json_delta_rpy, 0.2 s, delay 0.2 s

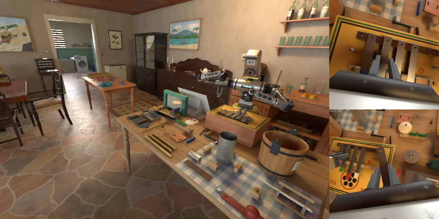R 414 -184 319, 53 11 -84, 21 -98 1, 23. L 502 56 197, 49 -10 -87, -20 -98 0, 23. Base. Camera 1853 239 729, -74 -55 -39, -60 80 2

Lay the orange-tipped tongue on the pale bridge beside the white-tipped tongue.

{"right": {"grip": 0.00}, "left": {"position": {"x": 0.1, "y": 0.1, "z": -0.7}, "grip": 0.00}}
